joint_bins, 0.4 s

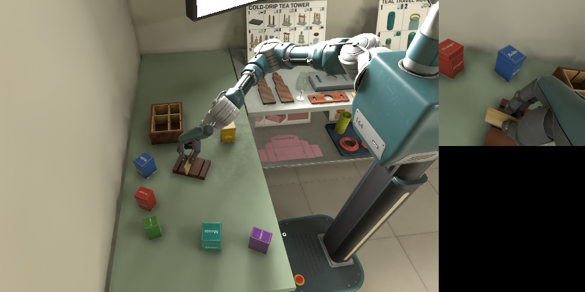R joints 50 56 -69 111 29 -63 95, 562 -169 66, 14 31 -94, 90 -43 -1, 0, tips 15 39 124, 23 54 126, 6 55 125, -10 40 60, -21 40 55. Torso joints 706. Base. Camera 544 430 787, -10 -66 -74, -99 15 0

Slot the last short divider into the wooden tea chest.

146 132 138 125 138 87 153 0 128 128 128 128 128 128 128 128 128 128 129 126 128 128 126 128 128 128 128
